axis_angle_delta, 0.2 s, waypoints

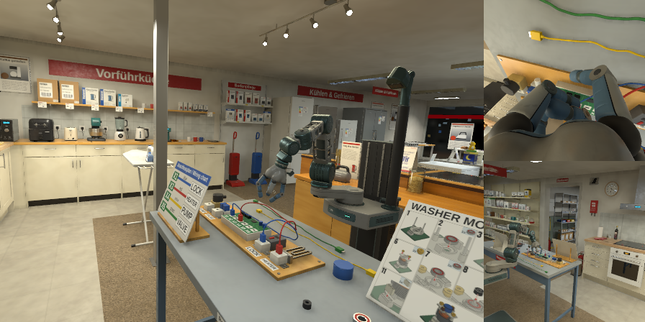R 592 -30 120, 24 -24 -94, 59 80 -6, 0, tips 0 24 126, 26 0 157, 0 -18 91, -26 0 157. Base. Camera 1295 1003 467, -47 -87 -15, -88 47 5

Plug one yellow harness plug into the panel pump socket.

position: -1.8 -1.9 -2.2; rotation: -0.62 0.58 0.53 15.9; thumb: 0.0 0.4 -0.5; index: 0.1 0.0 -0.1; middle: 0.0 -0.5 0.2; ring: 0.0 0.0 0.0
base: 0.0 0.0 0.0
